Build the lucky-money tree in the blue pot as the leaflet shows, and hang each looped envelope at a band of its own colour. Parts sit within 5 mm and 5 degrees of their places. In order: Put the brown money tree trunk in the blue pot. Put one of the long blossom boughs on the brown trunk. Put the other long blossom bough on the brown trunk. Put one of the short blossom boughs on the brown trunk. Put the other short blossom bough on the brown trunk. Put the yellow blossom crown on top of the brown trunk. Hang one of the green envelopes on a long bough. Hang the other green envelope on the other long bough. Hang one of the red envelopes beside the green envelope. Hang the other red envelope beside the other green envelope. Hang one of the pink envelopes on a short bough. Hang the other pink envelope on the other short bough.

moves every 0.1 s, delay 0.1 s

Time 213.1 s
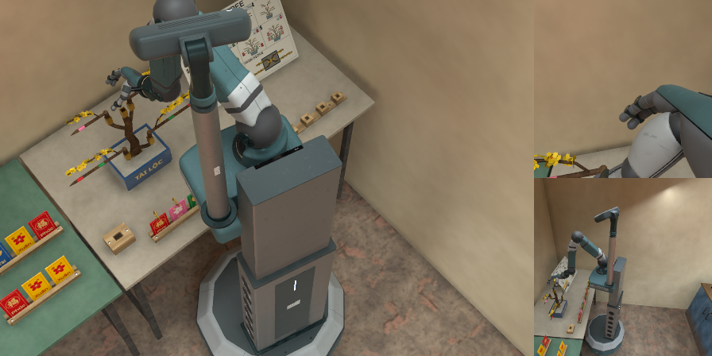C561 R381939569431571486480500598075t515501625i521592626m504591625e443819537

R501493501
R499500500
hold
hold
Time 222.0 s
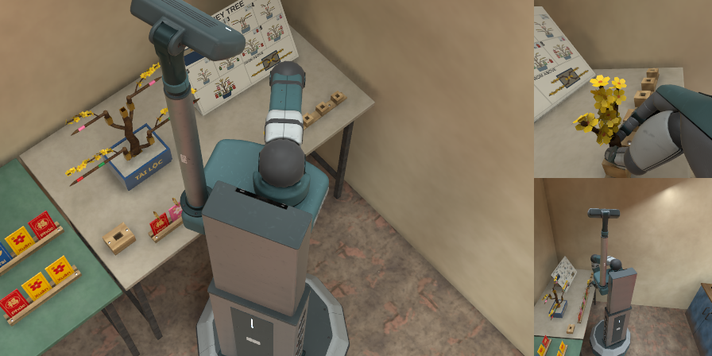C561 R497999583450564558575500566002t515533624i516558625m506544565e504914560

Rm500500497
hold
R500498500
R500496500m500501498
R500492500
R500488500
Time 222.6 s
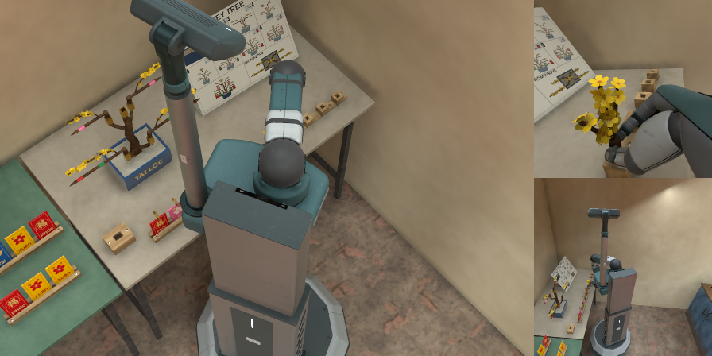C561 R497999583450564558575500566003t515533624i516558625m506545563e504912560

R498482502
R494478506500499501500
R485475514500497501500
R476474522499494502500
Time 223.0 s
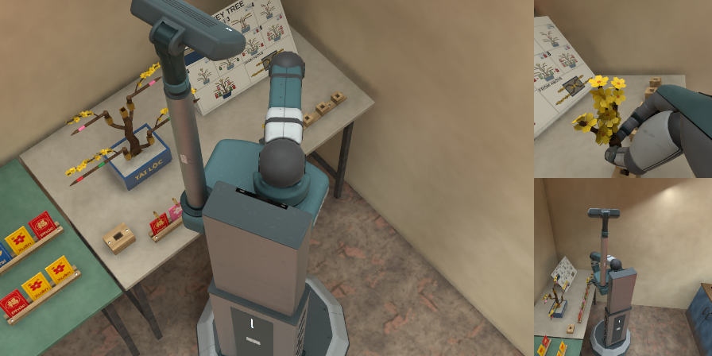C561 R494999586448564557574501567003t515533624i516558625m506545563e502903563

R469471528499493501500
R465468530499492501500
R464465531499492500500
R465465531500492500500
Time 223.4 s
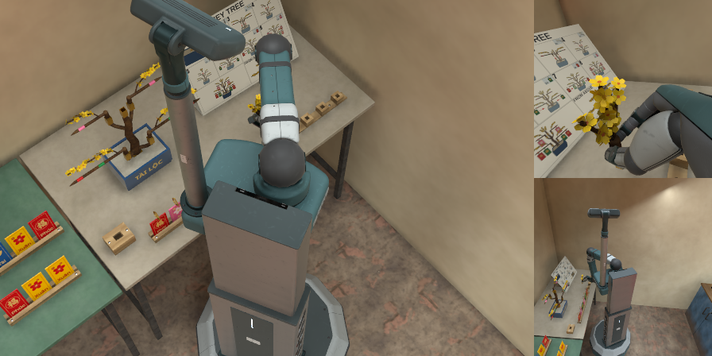C561 R480999599441564550566503575003t515533624i516558625m506545563e492885564

R468469528501493499500
R472474523502494499500
R483484513501496499500
hold
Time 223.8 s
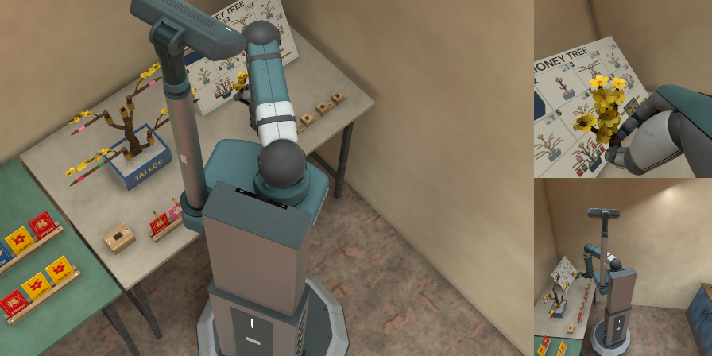C561 R469994609438564545559501580003t515533624i516558625m506545563e486874562

hold
hold
R500500500 B499500499
B494500492
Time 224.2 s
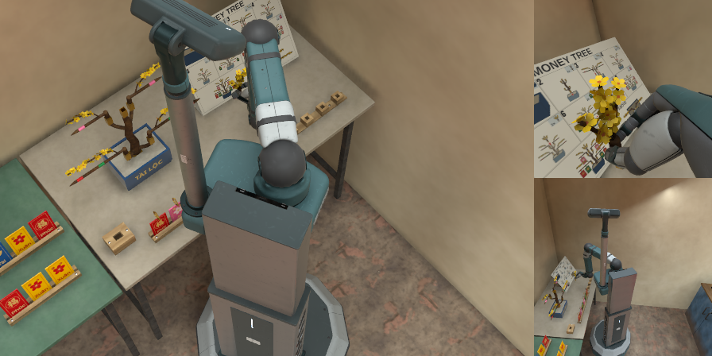C561 R469994609438564545559501580003t515533624i516558625m506545563e486874562

B484500480
R501499499 B472501465
R501499498 B461502451
B453502441
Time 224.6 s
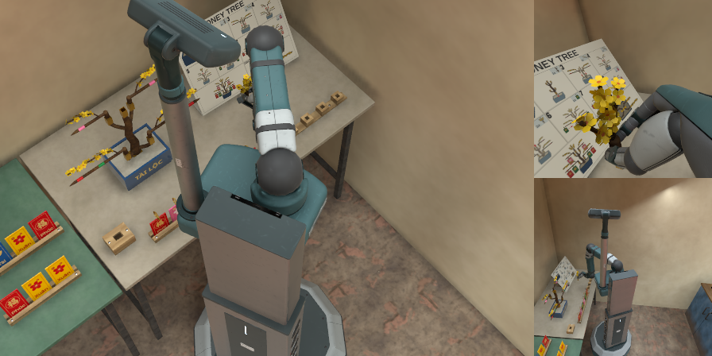C561 R479994601443564551567501574003t515533624i516558625m506545563e491874553

B447503434
R501499500 B444504428
B442504426
B444504431
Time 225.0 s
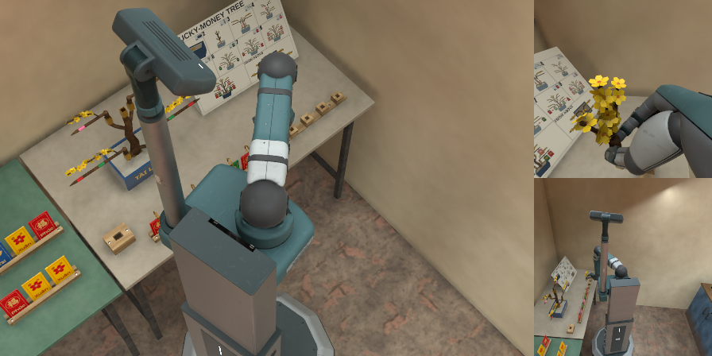C561 R497994580455564562581500558003t515533624i516558625m506545563e499874530

B448503435
R500501501500500500500 B454503443
R500501501 B462502453
B473501466
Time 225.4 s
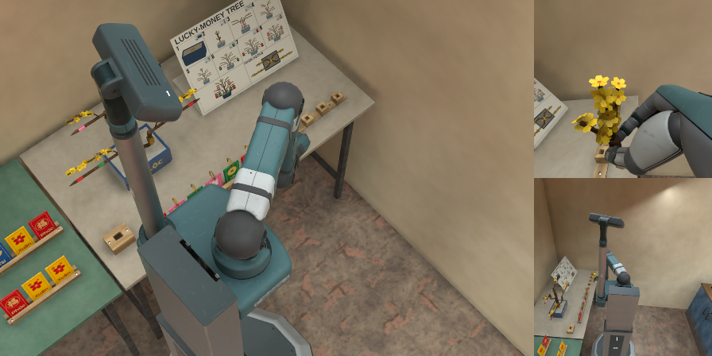C561 R508994559467564569590500543003t515533624i516558625m506545563e501874511

R500500501 B485501481
B494501493
R500501502 B493501499
B486501501
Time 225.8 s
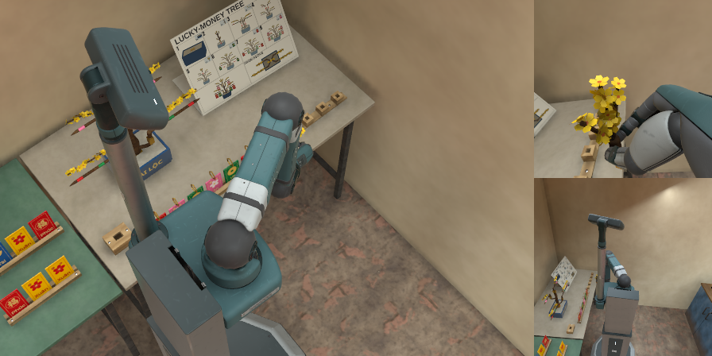C561 R509994555469564570592501540003t515533624i516558625m506545563e500874506

B476501502
B467500504
B458500505
B451500505
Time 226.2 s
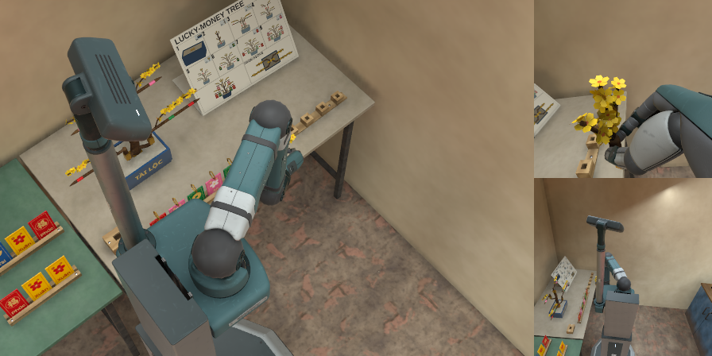C561 R497994547469564570591501541003t515533624i516558625m506545563e489874498

B445500504
B440500505
B436500506
B432499506
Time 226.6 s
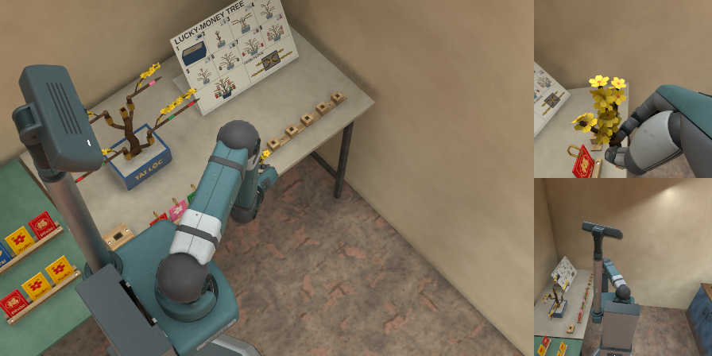C561 R476994532468564570591501541003t515533624i516558625m506545563e468874483

B430499506
B430499504
B430499504
B431499504
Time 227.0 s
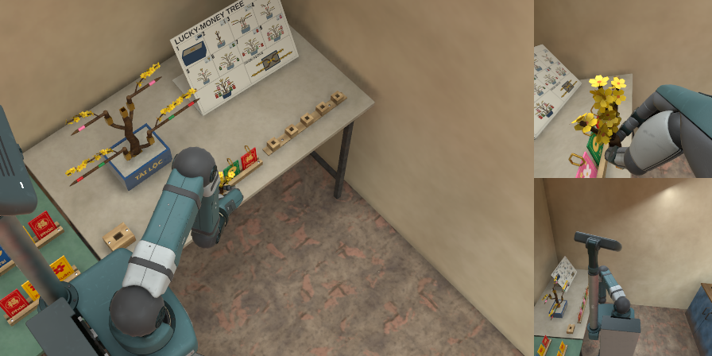C561 R451994513467564569590500543003t515533624i516558625m506545563e443874464

B434500503
B439500502
R501500500500500500500 B444500503
B449500503
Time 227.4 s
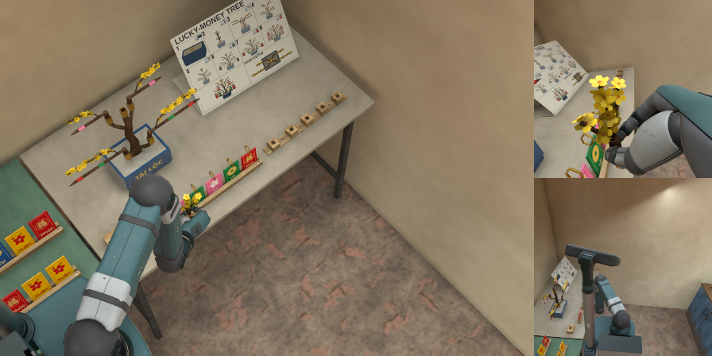C561 R429994496467564569590500543003t515533624i516558625m506545563e422874447

B456500502
B464500502
R501501501 B473500502
B482500501
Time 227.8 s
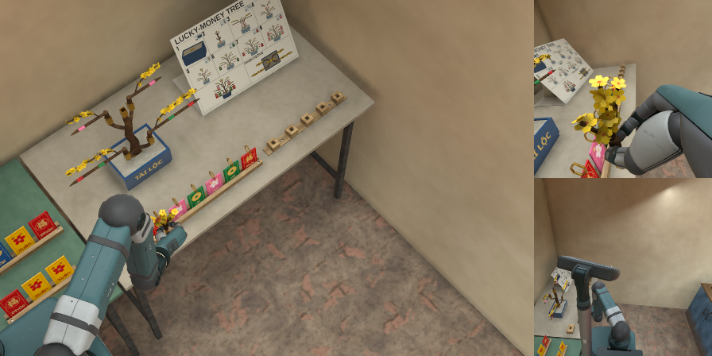C561 R415993486466564569590500544003t515533624i516558625m506545563e409874437

B491500500
hold
Rt502513496i502489496
hold
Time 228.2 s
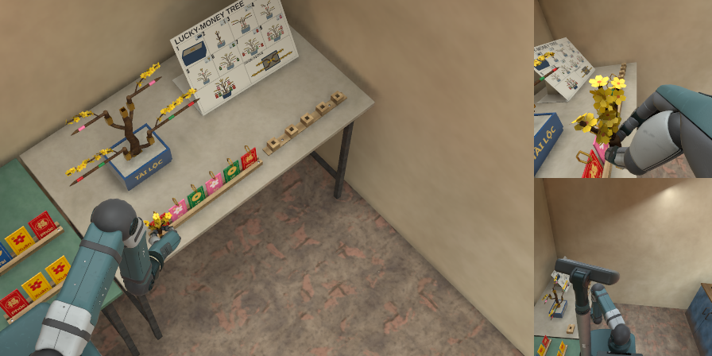C561 R413994485466564569590500544003t515533624i516558625m506545563e407874436

hold
R499498502 B500500500
R495488516500498501500
R490477531500497502500
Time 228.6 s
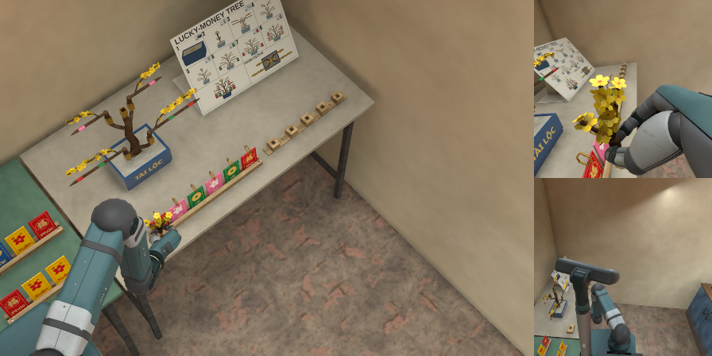C561 R413992488465564568589501545003t516533624i516558625m506545563e406872436

R485471541499496502500
R483470544497496503500
R483469546496496503500
R483469546495496503500
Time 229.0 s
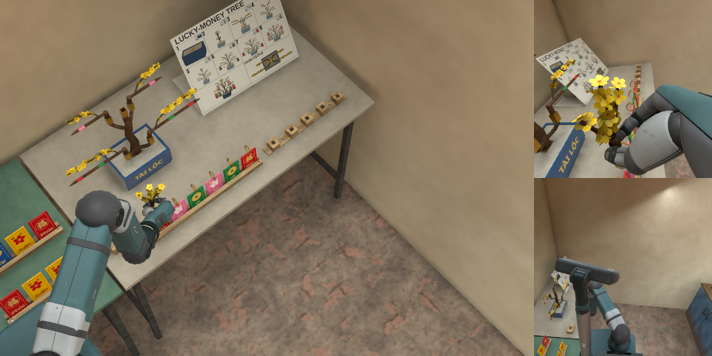C561 R407979506459565564587506550003t516533624i516558625m506545563e399861435

R482469546496496502500
R483470546498496501500
R484470546501495499500
R484470546503495498500
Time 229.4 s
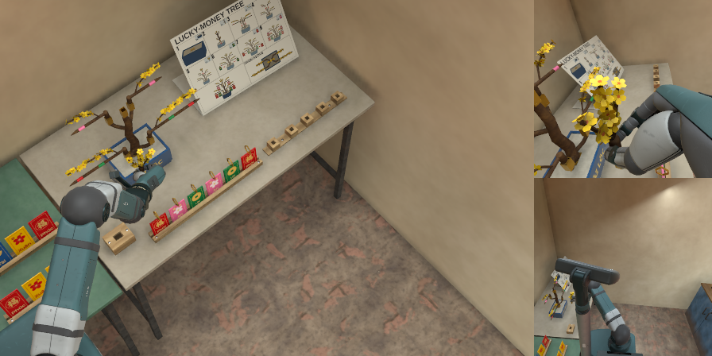C561 R400966527454566559583509555003t516533624i516558625m506545563e394855434

R484470545504495498500
R483471545505495497500
R483472546505495497500
R483473546505496498500
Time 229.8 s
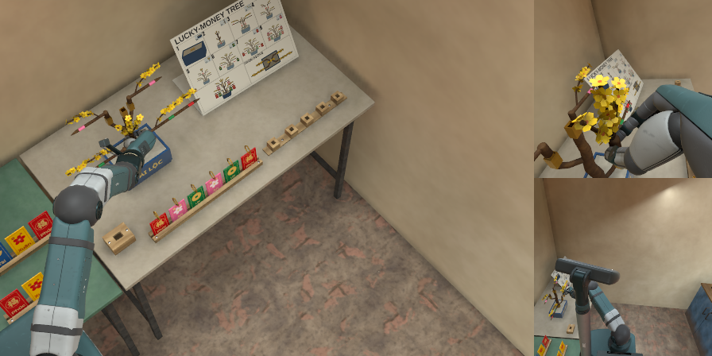C561 R393954547452565560579502561003t516533624i516558625m506545563e390858436

R483476544504496498500
R485480540503496498500
R487488533502497498500
R490497525501498499500
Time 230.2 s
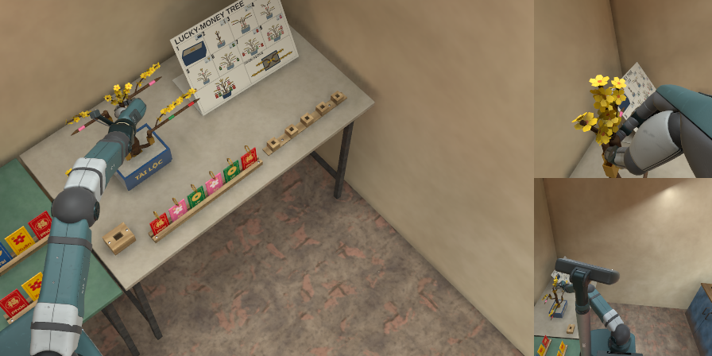C561 R386945564451564559575497566003t516533624i516558625m506545563e387868439

R496500514
hold
R501499500
hold
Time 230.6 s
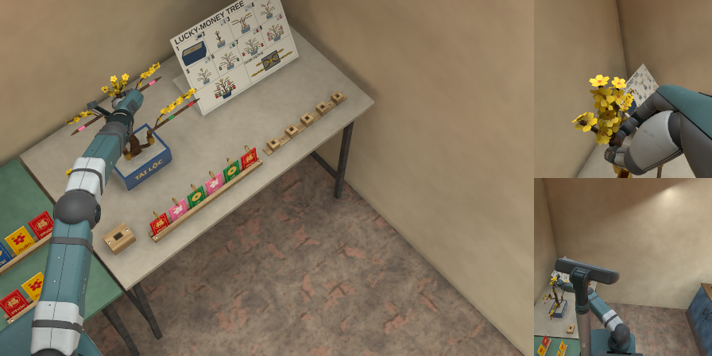C561 R385945568451564559575497566003t516533624i516558625m506545563e386872440

R500501500
R501506499500500499500
R501511498
R501516498
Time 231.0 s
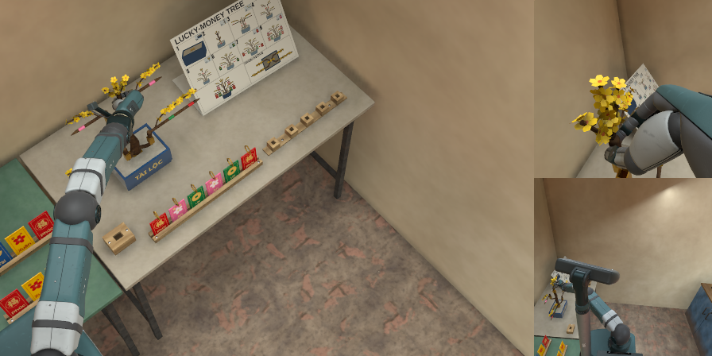C561 R385948568451564559575496566003t516533624i516558625m506545563e386874440

R500518499
R500519500
R500518500
R500510500
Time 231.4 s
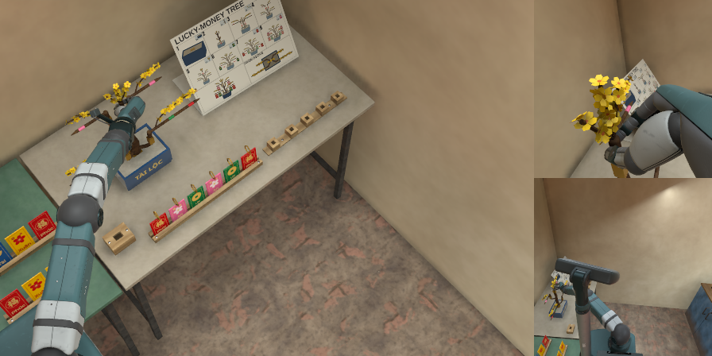C561 R385956568451564559575496566003t516533624i516558625m506545563e386880441

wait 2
R501501500
Rt501510497i501491497
Rt500503499i500497499
R500501499t500499500i500501500
R501500499t500497500i500503500
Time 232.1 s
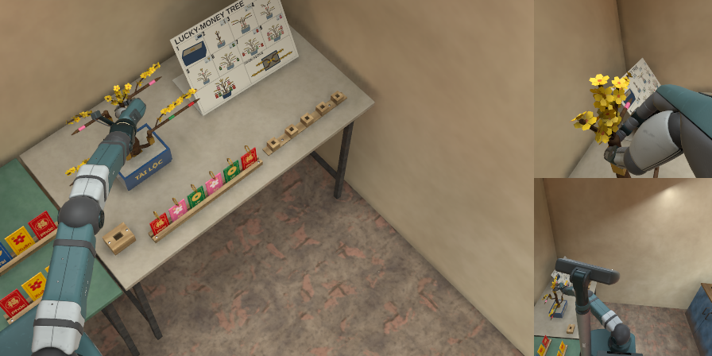C561 R385956567451564559575496566004t516532624i516558625m506545563e386881441

R502499498t500495500i500505500
R506493494t499488500i499514500m500499505
R511487488500501500500t499491500i499512500m500499504
R516490483500502500500i499508500m500499508
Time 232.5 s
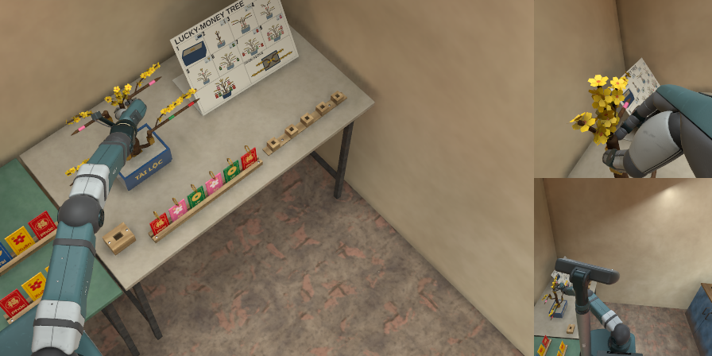C561 R387955566452564559575496566016t516525624i515567625m506544565e387875440

R520499480499503500500t500499500i500502500m500500506
R525515477499504500500m500500506
R530528475500505500500m500500503
R532535474500505500500m500500502
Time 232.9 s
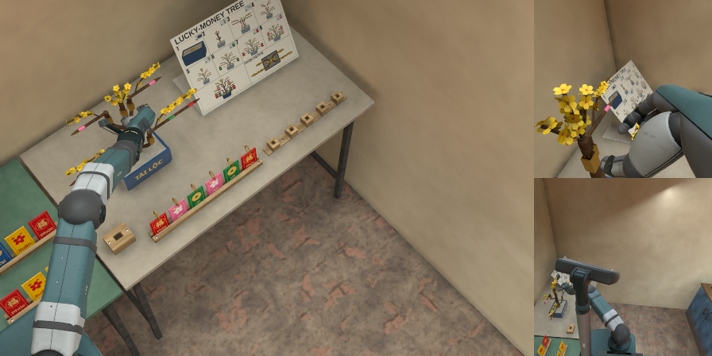C561 R397957556455564561578496562021t515522624i515572625m506543572e392869438

R533538473500506500500m500500502
R533539473500506501500
R534540473500507502500
R534539472501507503500
